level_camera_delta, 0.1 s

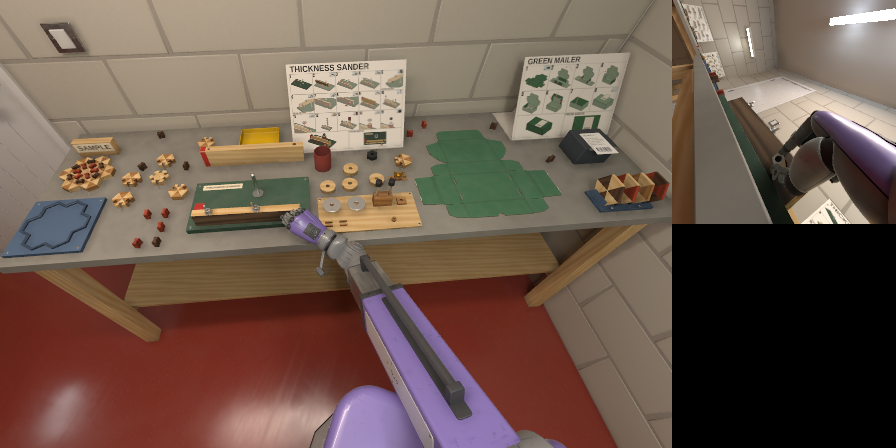R -148 737 576, -57 40 72, -61 -79 -5, 0, tips 15 34 122, 16 61 122, 7 32 70, -8 28 63, -17 31 56. Base. Camera 780, 0 80 60, 100 0 0

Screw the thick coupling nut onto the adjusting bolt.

R500500499500500500500t505529485i506470487m500500500r500500500l501500501 B500500500
